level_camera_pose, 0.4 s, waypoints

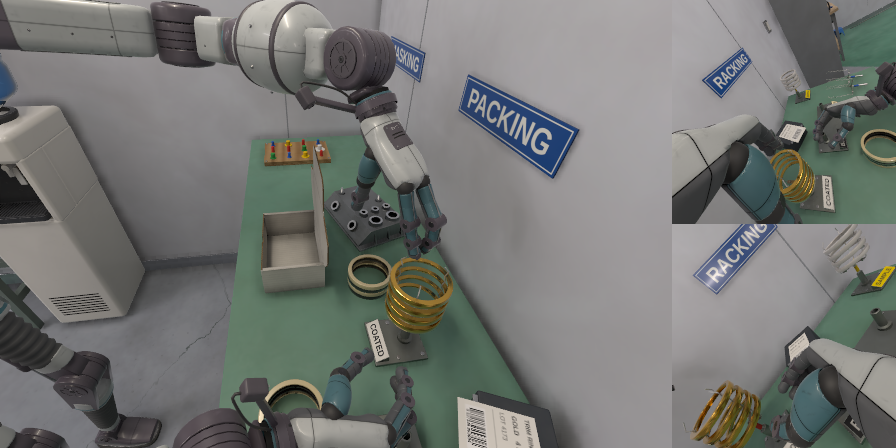R 83 473 231, 46 25 85, 85 18 -50, 36, tips 21 30 153, 30 86 155, 6 86 154. L 90 316 400, -1 100 0, -61 -1 79, 119, tips 21 14 152, 30 -130 154, 6 -130 154. Base. Camera 1400, 1 62 78, 100 -2 0
R521618308546525585585518450036t500500500i500500500m500500500 L523579350499600500439499579119t500500500i500500500m500500500 B500500500

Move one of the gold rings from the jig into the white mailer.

R532633327546525585584517449036 L540587340500600500439500579119
